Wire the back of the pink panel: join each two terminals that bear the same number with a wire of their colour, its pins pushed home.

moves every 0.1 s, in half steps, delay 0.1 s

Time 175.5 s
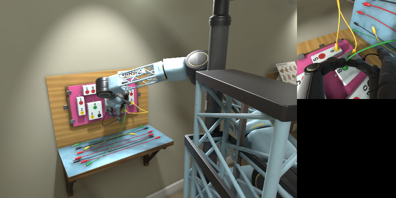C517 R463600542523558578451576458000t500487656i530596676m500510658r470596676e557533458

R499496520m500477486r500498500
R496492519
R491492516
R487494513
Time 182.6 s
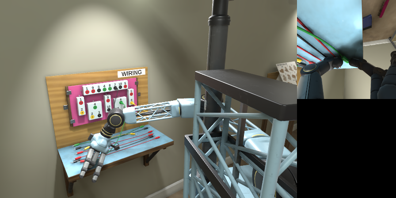C517 R423652465446583487524500403013t500479658i530625657m500516660r470625657e578584479

R502502499t500504500m500495500
R502498499t500499500m500499499
R503488501t500505498i500498502m500490495r500497503
R504478502t500511494i500495504m500482489r500494505
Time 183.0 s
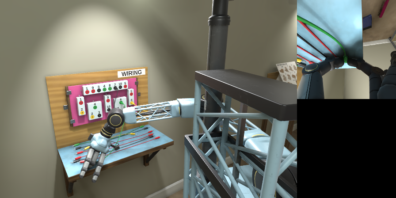C517 R423651465446583487524500403007t500482658i530625657m500512660r470625657e578584479

R506466505i500493506r500493506e489490498
R508460509t500509496i500492506m500488494r500492506e492492498
R508466509t500508496i500492506m500490495r500492506e496488498
R507476507i500492506r500492506e493488497
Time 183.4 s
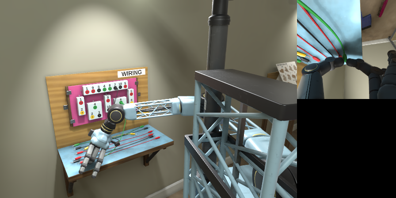C517 R424645466446583487524500403004t500481659i530618662m500509659r470618663e579582479

R504488502i500492505m500489494r500492505
Ri500492505r500492505
Ri500492505r500492505
Ri500492504r500492505
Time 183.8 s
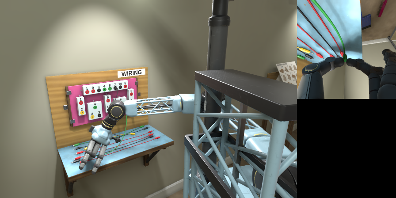C517 R425642467446583487524500403004t500482659i530608669m500509660r470608669e580580479

R502502499i500492504r500492504
R499502496i500493504r500493504 B500500498
R496500491 B500500494
R495500489500498500500i500495503r500496502 B500500489
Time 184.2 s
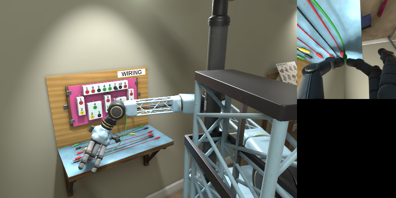C517 R425642467446583487524500403004t500482659i530599674m500509660r470599675e580580479

R494500487 B500500485
R488502484500496500500 B500500483
R482500476501494502500 B500500480
R479500468501494502500 B500500478
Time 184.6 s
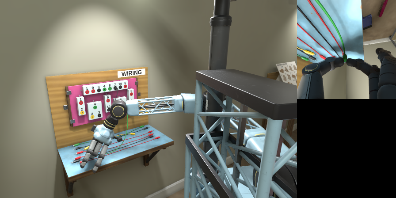C517 R427642470446583488522500402004t500482659i530595676m500509660r470595677e582580478

R478500464500494500500e455510497 B500500477
R472500461500492500500e453508496 B500500478
R469502459498492501500e448508496 B500500479
R469500458498492501500e449504496 B500500481
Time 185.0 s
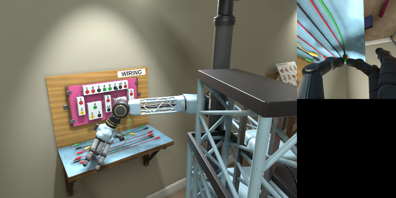C517 R429642472446583489521500402004t500482659i530595676m500509660r470594677e585581478

R471500461500492500500e451500495 B500500483
R474502465500494500500e453504496 B500500487
R477500466500494500500 B500500491
R481500471500494500500 B500500495
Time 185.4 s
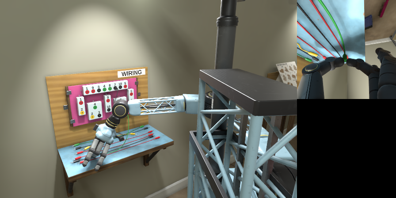C517 R428642472446583488521500402004t500482659i530595676m500509660r470594677e584581477

R484500477
R488500481501498501500
R492500486501498501500
R496502490500498500500
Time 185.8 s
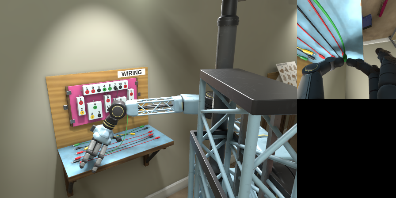C517 R426642468446583487523500403004t500482659i530595676m500509660r470594677e581580476

hold
R501500499
hold
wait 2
R507494502499502501500
